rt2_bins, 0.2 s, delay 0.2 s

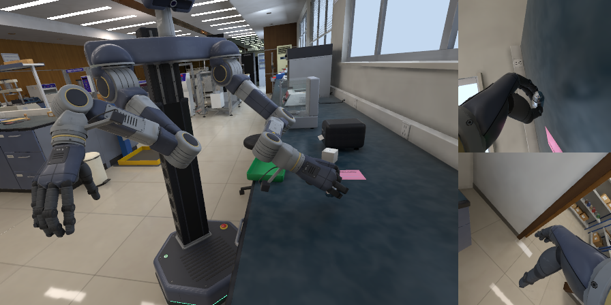R 400 -381 170, 0 0 -100, 88 -47 0, 96, tips 15 -12 123, 21 106 124, 4 106 125, -13 107 122, -28 104 102. L 582 224 55, 4 77 -64, -100 6 0, 20, tips 15 -28 124, 24 -64 125, 6 -62 125, -10 -41 57, -22 -41 51. Camera 908 -315 417, -80 48 -36, 54 83 -10

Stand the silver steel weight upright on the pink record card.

0 128 128 128 128 128 128 0 128 128 128 128 128 128 128 128 128 128 128 128 128 128 128 121 144 129 98 126 133 242 128 127 127 128 129 128 128 129 127 128 128 128 128 128 128
